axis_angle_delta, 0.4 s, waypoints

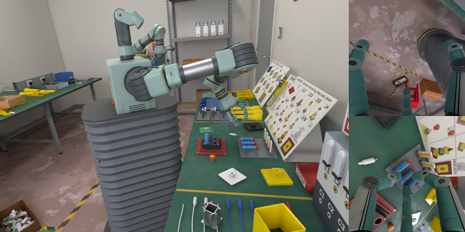R 494 -196 104, 42 -36 -83, -4 -92 38, 25, tips 0 -20 147, 18 10 146, -18 10 147. L 304 451 315, 0 0 -100, 50 -87 0, 142, tips 0 82 147, 71 -41 147, -71 -41 147. Base. Camera -86 -995 532, 27 89 -37, 94 -32 -8

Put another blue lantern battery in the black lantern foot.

right position: 2.4 -2.4 -8.0; rotation: -0.97 -0.22 0.09 0.9; gripper: 2.5; thumb: 0.0 0.0 0.0; index: 0.0 0.0 0.0; middle: 0.0 0.0 0.0
left position: 0.0 0.0 0.0; rotation: 0.58 -0.81 -0.03 0.1
base: 0.0 0.0 0.0
